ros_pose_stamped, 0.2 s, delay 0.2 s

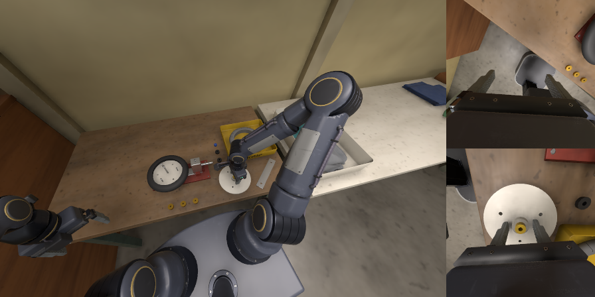R 317 -206 834, 1 0 -100, 100 -2 1, 52. L 252 337 992, 0 0 -100, 36 -93 0, 110. Base. Camera 40 -28 1509, 55 -23 -80, -38 -92 0
right_pose: {position: {x: 0.3169, y: -0.2057, z: 0.8336}, orientation: {x: 0.713, y: 0.701, z: 0.003, w: 0.002}}
right_gripper: {position: 0.0517}
left_pose: {position: {x: 0.2521, y: 0.3371, z: 0.9915}, orientation: {x: 0.984, y: 0.181, z: 0.002, w: 0.000}}
left_gripper: {position: 0.1100}
base: {forward: 0.0000, left: 0.0000, turn_left: 0.000}

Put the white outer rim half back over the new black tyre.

right_pose: {position: {x: 0.3171, y: -0.2052, z: 0.8334}, orientation: {x: 0.713, y: 0.701, z: 0.003, w: 0.002}}
right_gripper: {position: 0.0117}
left_pose: {position: {x: 0.2519, y: 0.3371, z: 0.9916}, orientation: {x: 0.984, y: 0.181, z: 0.002, w: 0.001}}
